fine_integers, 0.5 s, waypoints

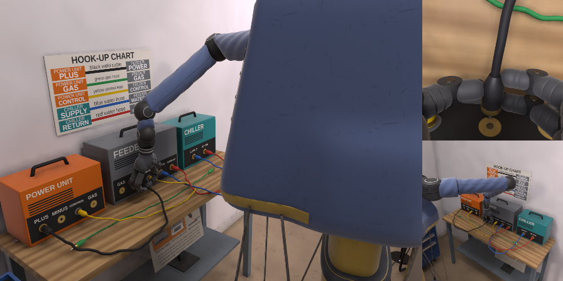R 714 -357 47, 12 -2 -99, 22 97 0, 16, tips 0 -20 158, 15 17 160, -15 20 160. Base. Camera -77 784 719, 36 -88 -31, -93 -38 -1
71438,-35704,4671,3406,30028,-134,1566,0,-1977,15774,1517,1724,16002,-1517,1954,15984,0,0,0

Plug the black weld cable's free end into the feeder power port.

72734,-36019,4690,3012,29900,-168,64,0,-749,15137,1517,580,15357,-1517,917,15524,1,-4,0
